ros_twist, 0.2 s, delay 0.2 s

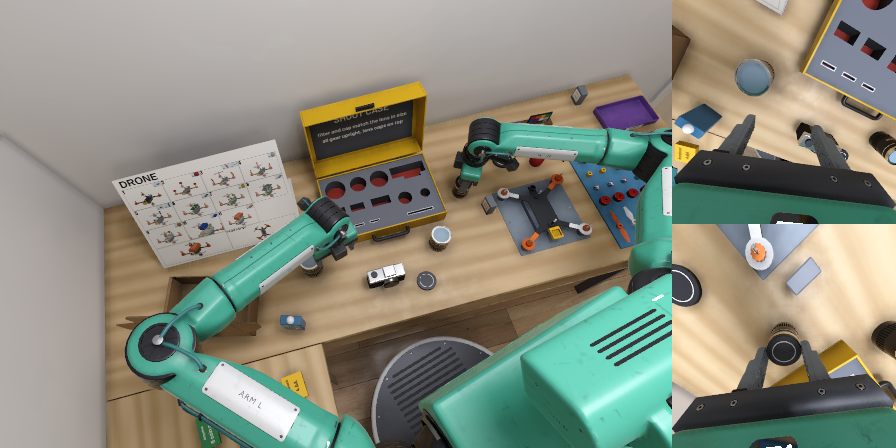R 552 -308 70, 1 0 -100, -70 71 -1, 46. L 520 127 153, 1 0 -100, 0 -100 0, 77. Base. Camera 189 226 1097, 39 -14 -91, -49 -87 -8

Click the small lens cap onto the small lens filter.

right_twist: {linear: {x: 0.002, y: 0.001, z: 0.000}, angular: {x: 0.00, y: 0.00, z: 0.00}}
right_gripper: {position: 0.036}
left_twist: {linear: {x: 0.000, y: 0.000, z: 0.000}, angular: {x: 0.00, y: 0.00, z: 0.00}}
left_gripper: {position: 0.077}
cmd_vel: {linear: {x: 0.000, y: 0.000}, angular: {z: 0.00}}
